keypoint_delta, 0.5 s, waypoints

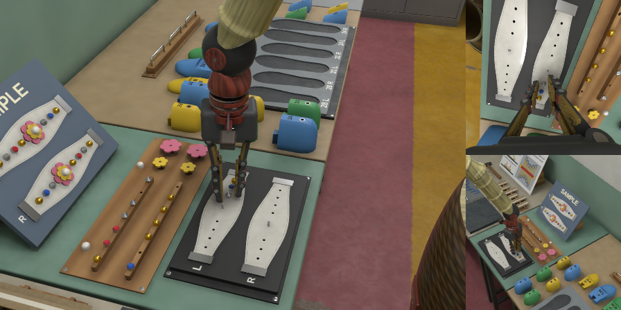R -8 612 689, -1 100 0, -100 -1 -3, 21. Camera 651, 0 62 79, 100 0 0

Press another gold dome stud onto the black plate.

R499487500500499500500499500
